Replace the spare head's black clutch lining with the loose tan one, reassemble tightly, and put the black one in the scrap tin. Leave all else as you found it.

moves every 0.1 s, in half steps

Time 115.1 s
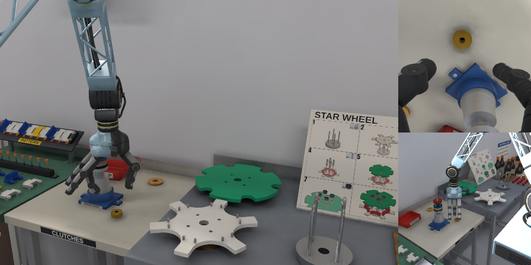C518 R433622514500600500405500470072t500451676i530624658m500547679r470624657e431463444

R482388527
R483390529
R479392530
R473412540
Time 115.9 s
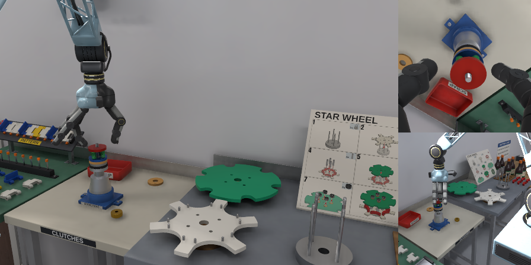C518 R420594533500600500405500469070t500453676i530624657m500546678r470624657e421454440

R474500542
R487500518
R496500506
hold
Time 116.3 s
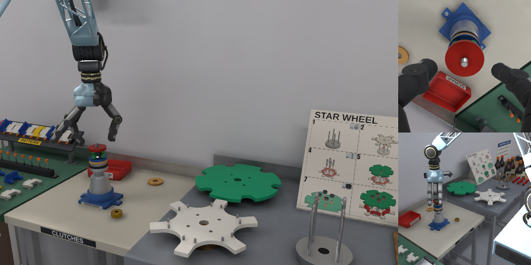C518 R417594537500600500405500469070t500453676i530624657m500546678r470624657e420456444

hold
hold
R499508498499500503500
R499520498500500504500
R501540497500500504500
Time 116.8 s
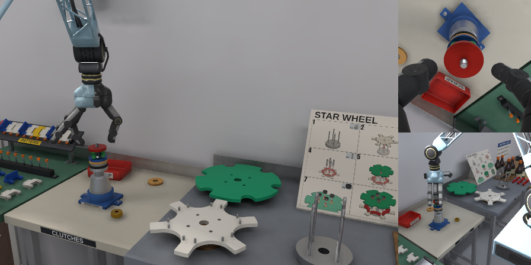C518 R417596537499600500405499469070t500453676i530624657m500546678r470624657e421457445

R501554497499500503500
R498562501
R498560501
R499548498
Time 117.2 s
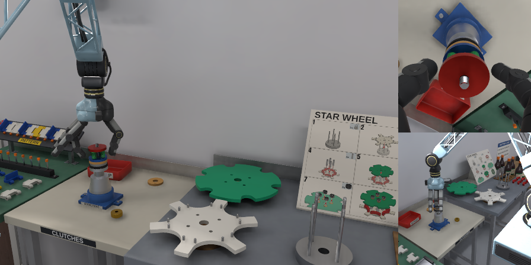C518 R417606537497600499405497469070t500453676i530624657m500546678r470624657e425462450

R499530498t500502500m500498500
R500514500t500505500m500495500
Rt500509500m500491500
Rt500511500m500489500
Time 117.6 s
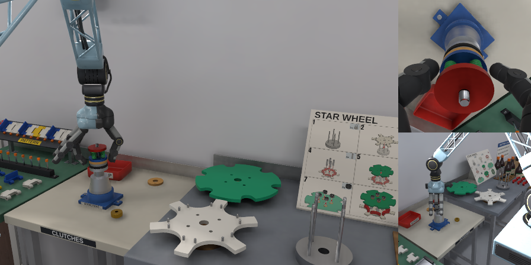C518 R417612537498600499405497469065t500455676i530624657m500543678r470624657e426464452

R500498500t500503499m500496499
Rt500506499i500496504m500491498r500496504
Rt500510497i500493506m500484495r500493506
Rt500514497i500493506m500480495r500493506
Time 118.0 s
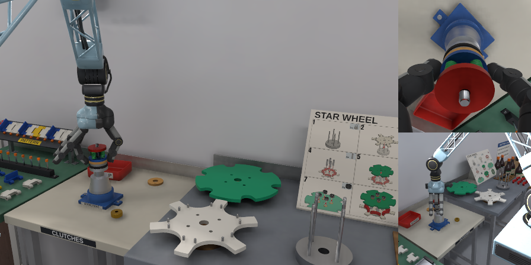C518 R417612537498600499405497469053t500460676i530622660m500536678r470622660e426464452

Ri500492506m500482495r500492506
Rt500515497i500492506m500480495r500492506
R500492500i500492506r500492506
R500484500i500492505r500492505
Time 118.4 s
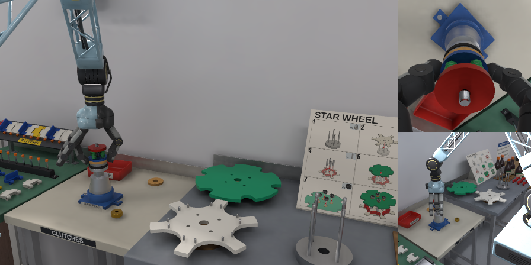C518 R417612537498600499405497469052t500461676i530612667m500536677r470612667e426464452

R499468498i500492505r500492505
R499452498501500497500i500492505r500493504
R500440500i500492505r500493504
R498436501
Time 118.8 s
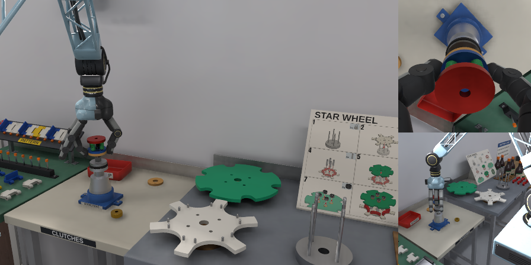C518 R417603536499600500405499469051t500461676i530603673m500536678r470604672e423459448

R501438497499500498500i500497502m500479495r500495503
R504442494
R511450481
R525464465500500500500i500501499r500499500
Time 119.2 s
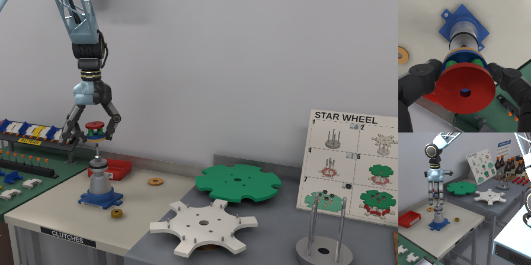C518 R418591535500600500405500469051t500461676i530600675m500536678r470599675e419454441

R537480448
R546496435
R547516432i500498500r500498501
R543538438
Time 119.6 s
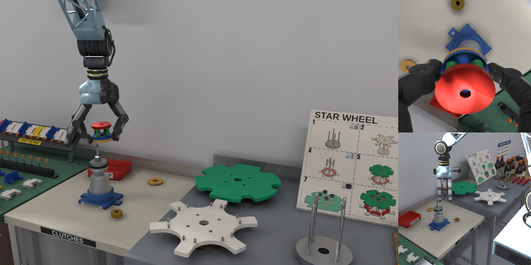C518 R426590523500600500405500469051t500461676i530600674m500536678r470598675e419450432

R535562449i500496502r500497501
R530584456i500496502
R528588462
R522580467
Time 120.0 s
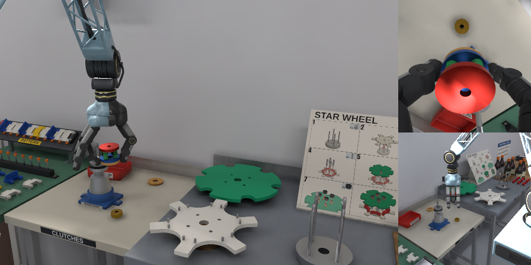C518 R433606514499600500405499469051t500461676i530596676m500536678r470595676e426454433

R516558474
R510538484
R507518492
R503508496
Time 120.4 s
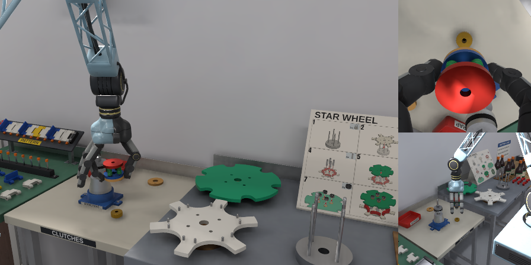C518 R436615510499600500405499469051t500461676i530595676m500536678r470595676e430457436

hold
hold
hold
R499506498
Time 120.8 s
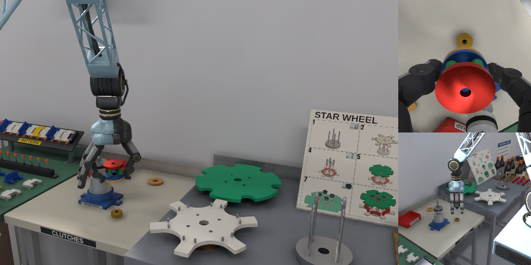C518 R436615510500600500405500469051t500461676i530595676m500536678r470595676e430457436

R500518500
R500538500
R501554502498500501500
R500570500
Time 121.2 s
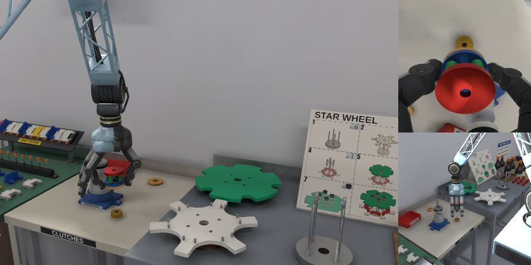C518 R436622510499600499405499469051t500461676i530595676m500536678r470595676e432461440

R500578500496500502500
R500576500
R500564500
R500546500
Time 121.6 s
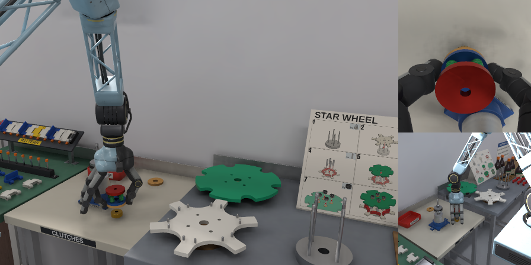C518 R436638510498600497405497469051t500461676i530595676m500536678r470595676e437470450

R500530500
R500518500
R500512500t500511498m500484497
R498506501t500504499m500495499
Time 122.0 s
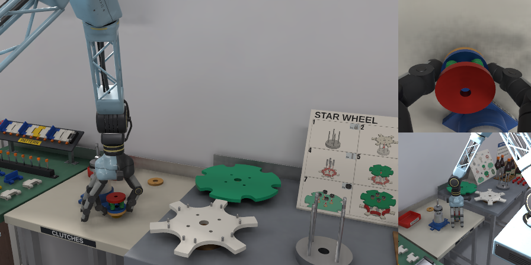C518 R436643510498600498405498469052t500461676i530595676m500536678r470595676e438473453

Rt500499500m500501500
hold
Rt500499500
Rt500499500m500501500
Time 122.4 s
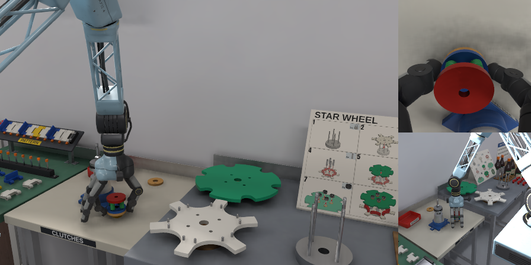C518 R436643510499600498405498469056t500459676i530595676m500538678r470595676e438474453

Rt500497500m500503500
Rt500493500i500510495m500507500r500510495
Rt500492500i500517491m500507500r500517491
Rt500495500i500520488r500517490
Rt500499500i500516489m500501500r500516489
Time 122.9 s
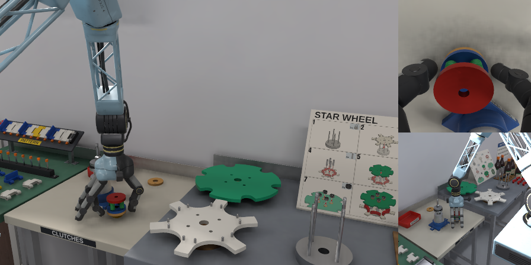C518 R436643510499600498405498469069t500453676i530612667m500545678r470611668e438474454

R500492500t500499500i500512490r500514489
R500478500502500499500t500501500i500510492r500511491
R500456500t500501500r500507494
R500434500504500498500t500501500i500504497
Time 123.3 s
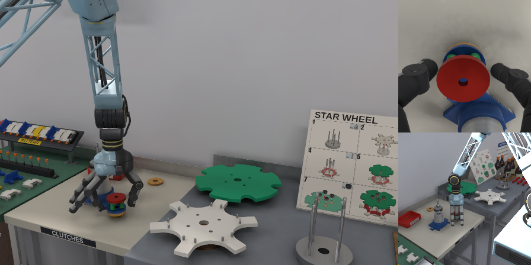C518 R436637510499600499405499469068t500453676i530624657m500545678r470623658e437471451

R497426504t500499500r500502499
R492426511502500499500t500499500
R478430529
R469428545
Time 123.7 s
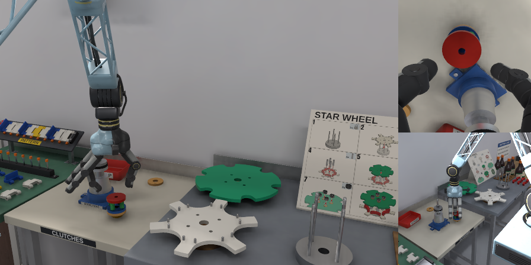C518 R433622514500600500405500469069t500453676i530625657m500545678r470625657e431462443

R460426558500500500500
R458424563
R457426562
R459424561
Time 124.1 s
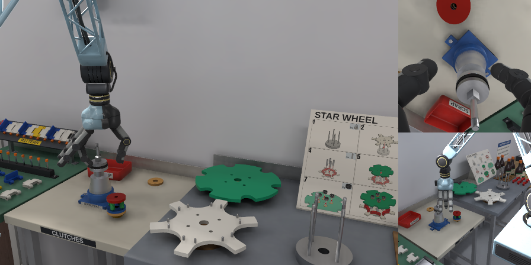C518 R426609525500600500405500469069t500453676i530625657m500545678r470625657e425457442

R461428557
R465436551
R472452538
R481470525
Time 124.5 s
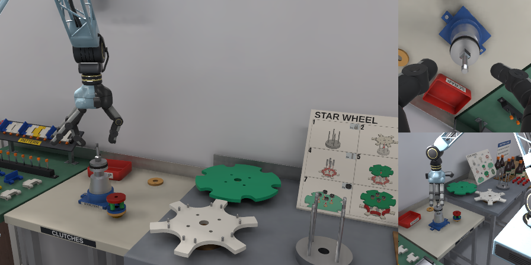C518 R418595535500600500405500469069t500453676i530625657m500545678r470625657e419455443

R493486512
hold
hold
hold
R500512500
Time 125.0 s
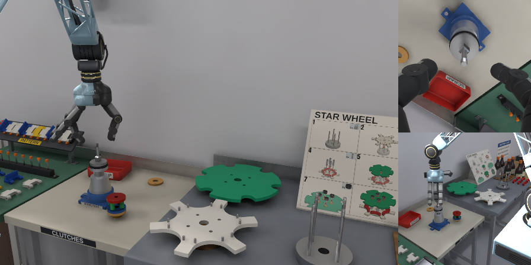C518 R417594536500600500405500469069t500453676i530625657m500545678r470625657e419455444

R500526500
R500550500
R500566500499500503500
R499578498
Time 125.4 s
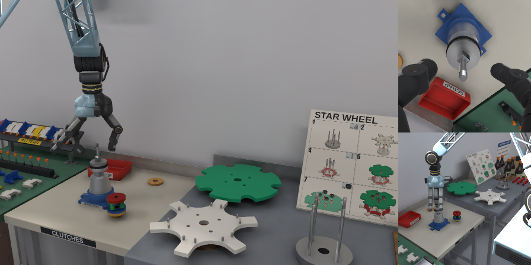C518 R417605537499600499405499469069t500453676i530625657m500545678r470625657e422459448

R500576500
R500558500
R500538500t500502500m500498500
R502516499t500505500m500495500
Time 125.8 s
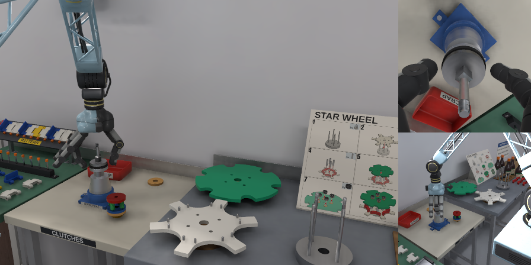C518 R417615537499600499405498469068t500453676i530625657m500544678r470625657e425465454

Rt500509500m500492500
Rt500511500m500489500
R500500500t500503500m500496500
Rt500505499i500497502m500492498r500497502
Rt500509498i500493506m500486496r500493506
